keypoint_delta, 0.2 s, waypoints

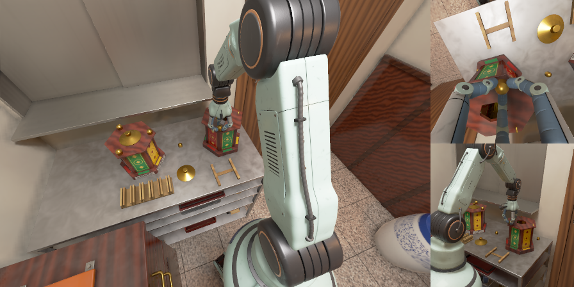R 20 552 532, 0 100 0, -90 1 44, 18, tips 0 -17 146, 15 9 146, -15 9 146. Base. Head -34 51. Camera 756, 0 78 62, 100 0 0

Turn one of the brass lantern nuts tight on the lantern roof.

R500499498469500495531499509t500512495i486492492m512492493 B500500500 E501500
